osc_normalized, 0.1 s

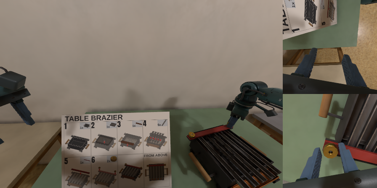R 465 -503 128, 1 1 -100, -67 75 0, 35. L 306 312 315, 0 0 -100, -96 28 0, 50. Base. Camera 120 -5 509, 88 -5 -48, -5 -100 0

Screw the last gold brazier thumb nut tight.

[0.000, 0.000, 0.000, 0.003, 0.000, 0.307, 0.37, 0.000, 0.000, 0.000, 0.000, 0.000, 0.000, 0.08, 0.000, 0.000, 0.000]
